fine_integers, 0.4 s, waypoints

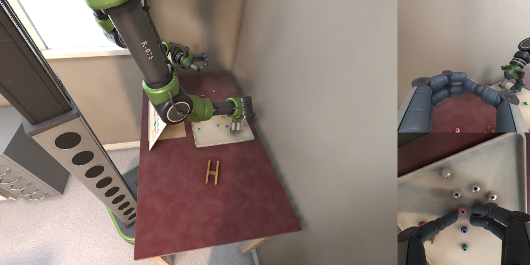R 523 -219 4, 3 3 -100, -66 -75 -4, 19, tips 0 -18 129, 12 20 130, -12 16 131. L 588 80 210, 60 -80 5, -78 -60 -20, 0, tips 0 5 129, 12 -4 130, -12 -4 130. Base. Camera -34 -595 732, 41 49 -77, 78 -62 2
52288,-21881,425,-29006,11021,-218,1931,0,-1819,12943,1152,2009,13047,-1151,1635,13051,58784,7994,21031,15799,-9958,18337,0,0,534,12903,1151,-405,13037,-1152,-360,13035,0,0,0

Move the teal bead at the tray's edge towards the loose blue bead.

52089,-21811,2916,-29146,10641,-199,1838,0,-1814,12900,1151,1803,13048,-1151,1650,13017,58786,7999,21023,15799,-9955,18336,0,0,391,12783,1151,-309,12938,-1152,-254,12959,-1,5,0
